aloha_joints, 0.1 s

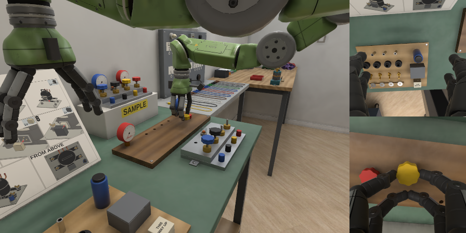R joints -4 21 17 58 140 117 42, 585 -160 43, 1 0 -100, -22 98 0, 31, tips 18 -23 146, 18 24 146, -18 6 141, -18 -6 141. L joints 16 -2 72 40 124 142 -161, 530 323 193, 0 0 -100, 0 -100 0, 126, tips 18 74 147, 18 -74 147, -18 -74 147, -18 74 147. Torso joints 838. Base. Camera 156 473 323, 55 -76 -35, -81 -59 0
[0.274, -0.038, 1.265, 0.695, 2.169, 2.484, -2.816, 1.00, 0.018, 0.074, 0.147, 0.018, -0.074, 0.147, -0.018, -0.074, 0.147, -0.018, 0.074, 0.147, -0.074, 0.363, 0.303, 1.016, 2.452, 2.050, 0.735, 0.24, 0.018, -0.023, 0.146, 0.018, 0.024, 0.146, -0.018, 0.006, 0.141, -0.018, -0.006, 0.141, 0.838, 0.000, 0.000, 0.000]

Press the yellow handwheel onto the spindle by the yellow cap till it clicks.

[0.273, -0.037, 1.263, 0.695, 2.170, 2.483, -2.815, 1.00, 0.018, 0.074, 0.147, 0.018, -0.074, 0.147, -0.018, -0.074, 0.147, -0.018, 0.074, 0.147, -0.092, 0.143, 0.432, 1.221, 2.336, 2.247, 0.798, 0.13, 0.018, 0.000, 0.137, 0.018, -0.007, 0.133, -0.018, -0.005, 0.136, -0.018, 0.005, 0.136, 0.838, 0.000, 0.000, 0.000]
